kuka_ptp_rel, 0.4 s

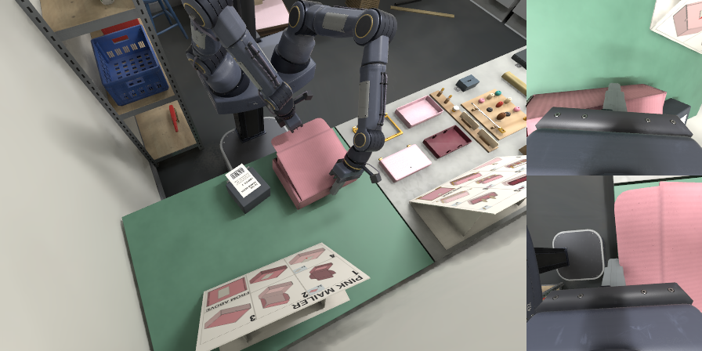R joints -25 39 -4 119 7 23 -74, 365 0 922, -1 34 -94, 100 1 -1, 0. L joints -4 66 7 65 -2 38 9, 642 9 881, 18 -44 -88, 0 -89 45, 0. Torso joints 563. Base. Camera 886 -354 1754, -42 17 -89, 43 90 -3

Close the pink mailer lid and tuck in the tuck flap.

R: PTP_REL {A1 0.44, A2 0.51, A3 0.01, A4 -1.46, A5 -0.20, A6 0.95, A7 -0.19}
